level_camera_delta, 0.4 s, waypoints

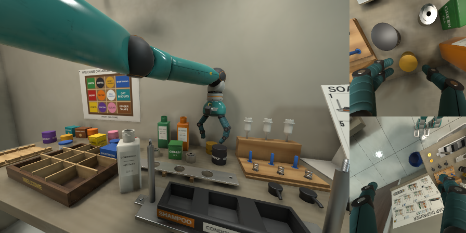R 471 -207 -7, 0 100 1, -76 -1 65, 126, tips 0 -75 146, 12 74 147, -12 74 147. L 154 150 462, -1 100 0, -80 0 60, 60, tips 0 39 145, 12 -38 147, -12 -38 147. Base. Head 40 8. Camera 220, 0 14 99, 100 0 0

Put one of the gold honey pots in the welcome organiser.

R500500500 L499522500501499500499t500500500i500500500m500501500
